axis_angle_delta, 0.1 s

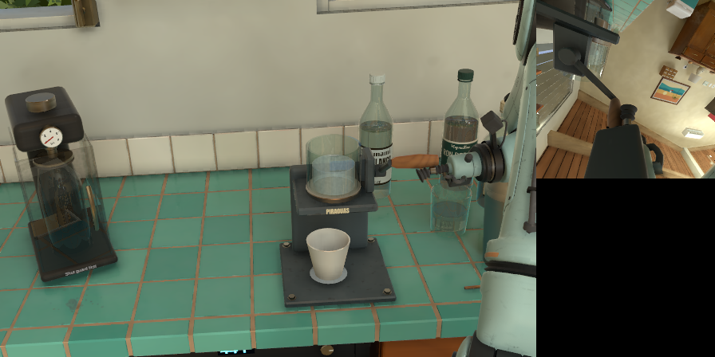R 279 -535 256, 99 14 -7, -16 82 -56, 40. Camera 456 412 738, 6 -89 -46, -100 -4 -5

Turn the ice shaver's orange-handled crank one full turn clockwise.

position: 0.3 -2.6 3.3; rotation: 0.89 0.44 -0.14 14.1
